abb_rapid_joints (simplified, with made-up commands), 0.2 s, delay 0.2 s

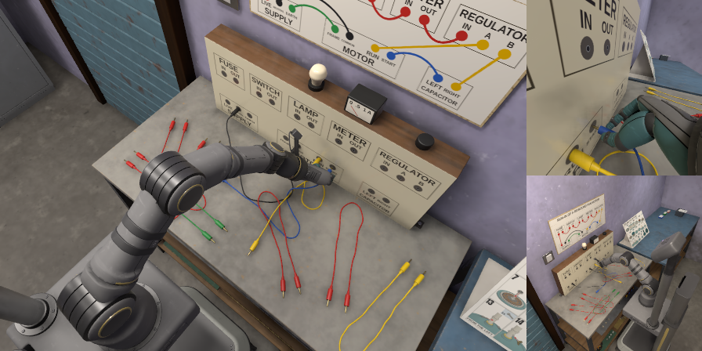R joints 3 50 -1 85 96 -34 -11, 654 -133 875, 63 1 -78, 2 -100 1, 1, tips 14 29 105, 15 48 106, 6 38 53. Torso joints 544. Base. Camera 144 -317 1739, 39 32 -86, 63 -78 0
MoveAbsJ [2.8,49.8,-1.1,85.1,95.8,-33.8,-11.0], v10, fine, tool0;
g_MoveTo 1.2;
Set_thumb [14.0,29.1,104.6];
Set_index [15.1,47.9,106.0];
Set_middle [5.8,37.9,52.9];
Set_torso [543.9];
Set_base [0.0,0.0,0.0];

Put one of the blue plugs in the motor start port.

MoveAbsJ [3.3,50.5,-0.7,83.6,96.6,-33.8,-12.5], v30, fine, tool0;
g_MoveTo 0.0;
Set_thumb [13.9,45.7,98.6];
Set_index [16.5,30.0,97.9];
Set_base [0.1,0.0,0.0];
